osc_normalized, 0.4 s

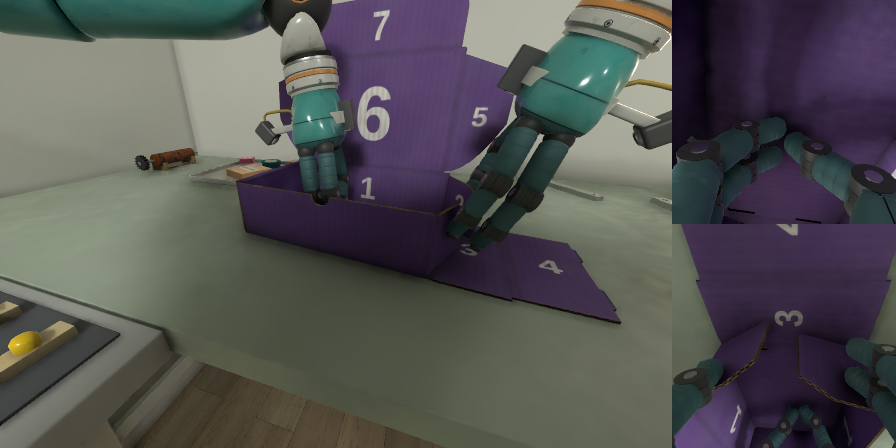R 468 -64 858, 19 34 -92, -97 21 -12, 90, tips 0 -54 146, 12 53 147, -12 53 147. L 491 89 822, -4 -20 -98, 100 -8 -3, 0, tips 0 9 145, 12 -7 146, -12 -8 147. Base. Head 13 25. Camera 186 21 954, 88 20 -42, 23 -97 0

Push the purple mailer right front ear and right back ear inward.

[0.058, 0.258, -0.001, 0.000, 0.000, 0.000, -0.43, 0.000, 0.000, 0.000, 0.000, 0.000, 0.000, 0.000, 0.000, 0.000, 0.002, 0.001, -0.004, 0.000, 0.000, 0.000, 0.96, 0.000, 0.000, 0.000, 0.000, -0.029, 0.009, 0.000, 0.000, 0.000, 0.000, 0.000, 0.000, 0.000, 0.000]
